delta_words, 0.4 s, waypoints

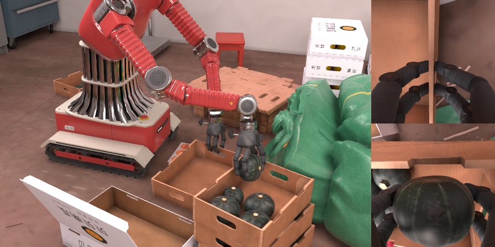R 234 847 1308, 6 95 -30, 67 18 72, 80, tips 19 -49 146, 18 48 147, -18 47 147, -18 -47 146. L 144 1020 1749, 4 100 -3, 58 0 82, 0, tips 18 7 145, 18 -8 146, -18 -8 146, -18 8 146. Camera 1132, 0 45 89, 100 0 0

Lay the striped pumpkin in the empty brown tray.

R left 11 up 67 away 42 ccw 2 close 15t500523498i500460492m500461492r500539491 L right 3 away 83 ccw 3t500478488i500532479m500532480r500469480
